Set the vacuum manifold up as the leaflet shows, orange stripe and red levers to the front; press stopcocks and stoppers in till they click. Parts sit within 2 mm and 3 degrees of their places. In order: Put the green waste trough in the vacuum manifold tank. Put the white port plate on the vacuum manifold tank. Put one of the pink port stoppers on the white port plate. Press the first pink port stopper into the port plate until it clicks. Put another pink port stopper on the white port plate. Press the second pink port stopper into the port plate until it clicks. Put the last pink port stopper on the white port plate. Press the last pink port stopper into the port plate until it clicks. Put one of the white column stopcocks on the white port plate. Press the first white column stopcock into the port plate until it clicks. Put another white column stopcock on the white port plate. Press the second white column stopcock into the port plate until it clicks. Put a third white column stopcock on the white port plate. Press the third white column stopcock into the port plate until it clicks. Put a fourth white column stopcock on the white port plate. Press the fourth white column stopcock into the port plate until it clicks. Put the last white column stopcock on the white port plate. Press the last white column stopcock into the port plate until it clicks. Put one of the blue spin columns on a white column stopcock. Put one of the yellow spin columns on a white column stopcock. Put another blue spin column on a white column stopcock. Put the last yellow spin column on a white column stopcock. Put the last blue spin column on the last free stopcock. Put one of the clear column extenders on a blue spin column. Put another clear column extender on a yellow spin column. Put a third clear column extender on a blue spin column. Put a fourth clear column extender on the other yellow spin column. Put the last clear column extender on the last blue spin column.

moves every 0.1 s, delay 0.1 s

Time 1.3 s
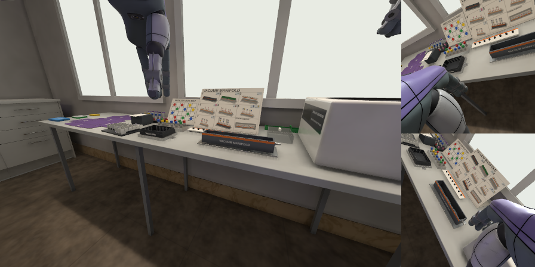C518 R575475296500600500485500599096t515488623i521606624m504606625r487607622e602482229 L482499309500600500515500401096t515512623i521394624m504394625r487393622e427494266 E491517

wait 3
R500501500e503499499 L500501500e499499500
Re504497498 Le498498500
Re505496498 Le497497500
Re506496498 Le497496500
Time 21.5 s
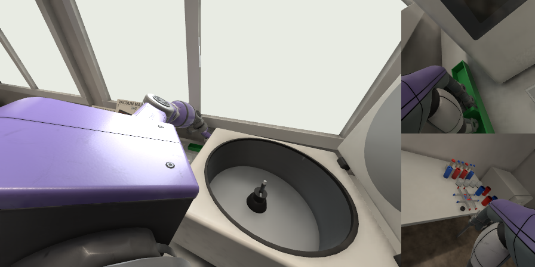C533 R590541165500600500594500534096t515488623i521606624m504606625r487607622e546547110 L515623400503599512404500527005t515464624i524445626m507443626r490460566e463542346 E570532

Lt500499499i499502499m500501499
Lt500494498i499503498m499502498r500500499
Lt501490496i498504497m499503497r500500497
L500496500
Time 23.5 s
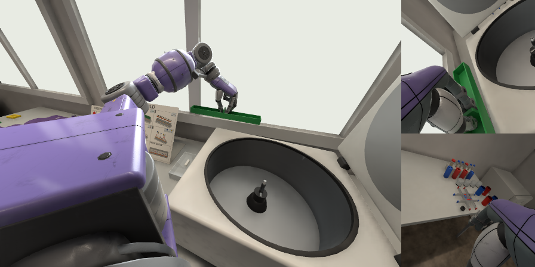C533 R590541165500600500594500534096t515488623i521606624m504606625r487607622e546546110 L526554373503599513404499527002t515463625i524447626m506446625r490458556e444532340 E570532

L518502438
L517502438
L518502439
L517501441
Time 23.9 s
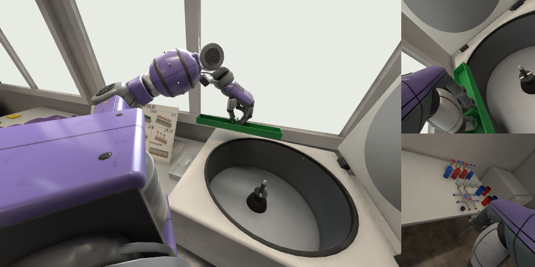C533 R590541165500600500594500534096t515488623i521606624m504606625r487607622e546546110 L533554347503599513404499526002t515463625i524447626m506446625r490458556e442532339 E570532

L517502443
L514501451
L510500465
L506500479
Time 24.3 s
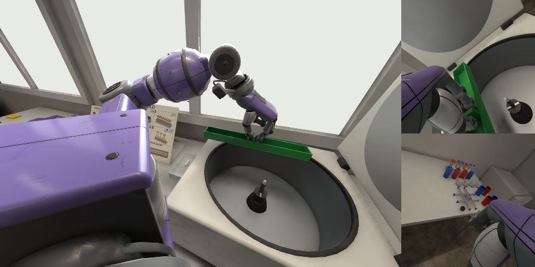C533 R590541165500600500594500534096t515488623i521606624m504606625r487607622e545546110 L540554326503599513404500527002t515463625i524447626m506446625r490458556e448531342 E570532

Lt502491497i499505498m500505497r500499500
L501500498
L500500500
hold
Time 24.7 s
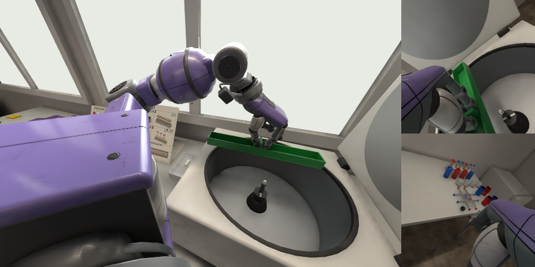C533 R590541165500600500594500534096t515488623i521606624m504606625r487607622e546546110 L541555322503599512404500527002t516463624i525447626m507446625r490457556e449531342 E570532

B499500500
B497502500
B493505500
B487509500
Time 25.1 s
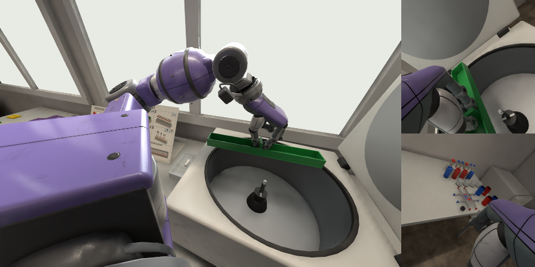C533 R590541165500600500594500534096t515488623i521606624m504606625r487607622e545546110 L541555322503599512404500527002t516463624i525447626m507446625r490457556e448531342 E570532

B482513500
B478516500
B473519499
B469522499
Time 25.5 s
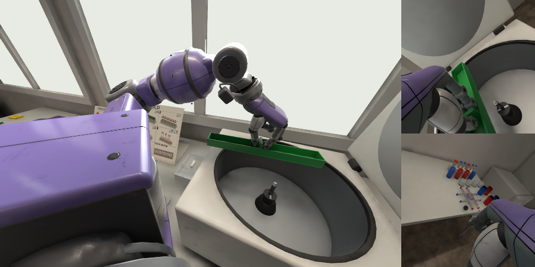C533 R590541165500600500594500534096t515488623i521606624m504606625r487607622e543546110 L541555322503599512404500527002t516463624i525447626m507446625r490457556e447531343 E570532

B465525499
B461528500
B459530499
B455533499
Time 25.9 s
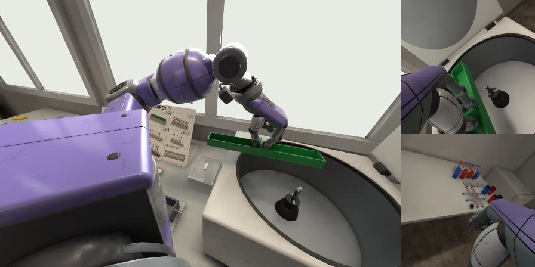C533 R590541165500600500594500534096t515488623i521606624m504606625r487607622e543546110 L541555322503599512404500527002t516463624i525447626m507446625r490457556e446531343 E570532

B452535499
B449536499
B447538499
B445539499
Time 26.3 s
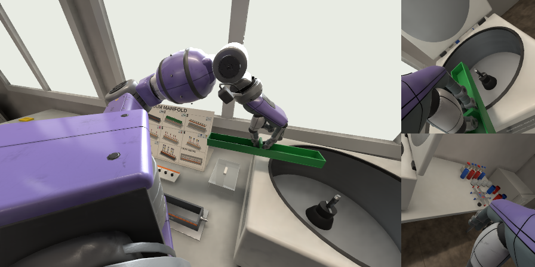C533 R590541165500600500594500534096t515488623i521606624m504606625r487607622e542546111 L541555322503599512404500527002t516463624i525447626m507446625r490457556e445531343 E570532

B445539499
B444540499
B443541499
B443541499
